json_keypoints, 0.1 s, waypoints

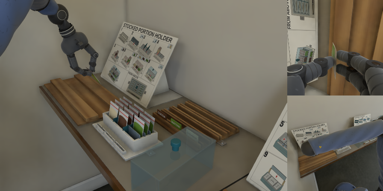R 698 234 105, 38 3 -92, -92 -5 -39, 1, tips 0 -12 175, 15 11 177, -15 11 177. Base. Camera 343 -852 518, 45 78 -44, 86 -50 -1
{"arm": {"points": [652.2, 230.9, 216.0, 707.9, 234.4, 109.3, 688.9, 233.3, 101.3], "thumb": [0.0, -12.1, 175.3], "index": [15.2, 10.9, 176.9], "middle": [-15.2, 11.4, 177.0]}, "base": [0.0, 0.0, 0.000]}

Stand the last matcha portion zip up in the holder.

{"arm": {"points": [653.4, 158.7, 242.6, 701.0, 162.6, 132.1, 682.0, 161.5, 125.7], "thumb": [0.0, -7.3, 173.3], "index": [15.2, 7.8, 175.1], "middle": [-15.2, 7.8, 176.0]}, "base": [0.0, 0.0, 0.001]}
